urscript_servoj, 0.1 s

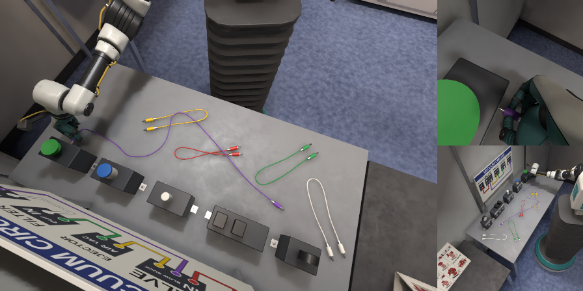R joints 18 44 58 22 -73 104, 414 -657 30, 39 19 -90, -38 -85 -35, 3, tips 18 34 106, 18 57 108, 7 45 63, -10 43 56, -22 42 51. Torso joints 449. Base. Camera 715 -150 718, -35 2 -94, 5 100 0
servoj([0.3204, 0.7611, 1.0125, 0.3864, -1.2669, 1.8227])
rq_move(248)
set_thumb([0.018, 0.034, 0.106])
set_index([0.018, 0.057, 0.108])
set_middle([0.007, 0.045, 0.063])
set_ring([-0.010, 0.043, 0.056])
set_little([-0.022, 0.042, 0.051])
set_torso([0.449])
set_base([0.000, 0.000, 0.0000])

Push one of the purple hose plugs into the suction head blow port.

servoj([0.3322, 0.7534, 0.9926, 0.3761, -1.2552, 1.8162])
rq_move(255)
set_thumb([0.019, 0.039, 0.104])
set_index([0.019, 0.050, 0.104])
set_ring([-0.011, 0.044, 0.055])
set_base([0.000, 0.000, 0.0002])
